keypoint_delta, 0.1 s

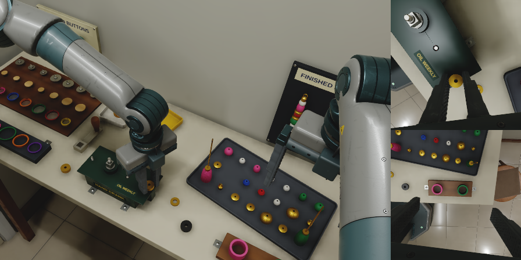R 230 529 312, 0 100 0, 83 0 -55, 128. L -60 762 473, 0 100 0, 77 0 63, 24. Camera 822, 5 76 65, 100 -7 0

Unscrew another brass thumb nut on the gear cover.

R500500500500500500500500500 L500499500482500485519501515
